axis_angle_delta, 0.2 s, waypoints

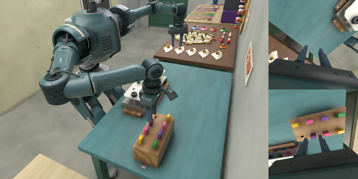R 451 -281 131, 0 1 -100, 0 -100 -1, 36. L 384 330 194, 0 1 -100, -88 -47 0, 38. Base. Camera 645 -785 627, -38 73 -57, 90 43 -5

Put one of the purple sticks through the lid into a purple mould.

right position: -0.2 0.0 -1.5
